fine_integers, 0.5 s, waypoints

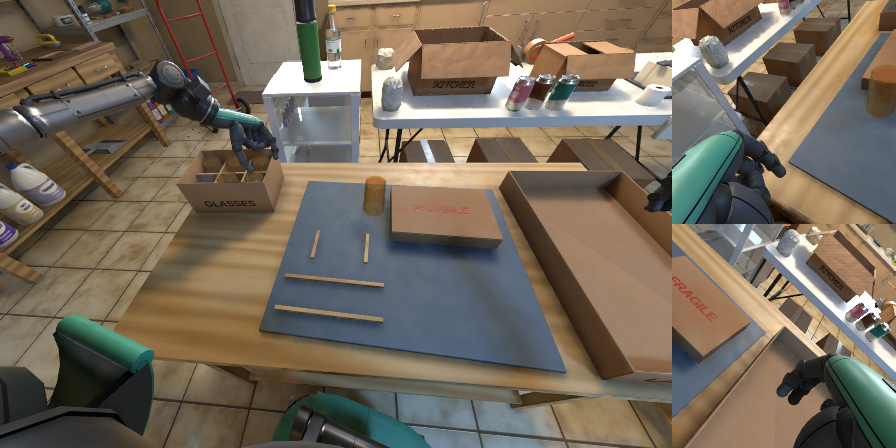R 501 -326 205, 0 0 -100, 93 37 0, 60, tips 15 9 124, 23 84 125, 7 85 125, -10 40 66, -21 39 60. L 555 382 141, -17 -29 -94, -92 38 5, 39, tips 15 -10 125, 15 -84 126, 6 -44 74, -10 -41 64, -22 -40 58. Base. Head 20 40. Camera 151 29 473, 60 26 -75, 34 -94 -6
50123,-32575,20514,-17569,-25992,14,5989,1498,935,12431,2334,8398,12508,655,8451,12546,-981,4034,6607,-2136,3909,5977,55451,38230,14122,15847,-23428,2119,3918,1485,-953,12468,1498,-8370,12554,620,-4373,7385,-1000,-4094,6426,-2167,-3970,5808,0,0,0,3476,6983

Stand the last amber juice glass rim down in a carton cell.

50171,-32612,20493,-17568,-25990,12,6023,1484,917,12430,2336,8379,12507,657,8446,12550,-966,4044,6656,-2103,3930,6033,58460,22082,13629,22738,-21706,-2223,3952,1491,-929,12468,1504,-8381,12552,622,-4383,7334,-1021,-3992,6560,-2082,-3914,5968,-3,2,-3,3474,6981
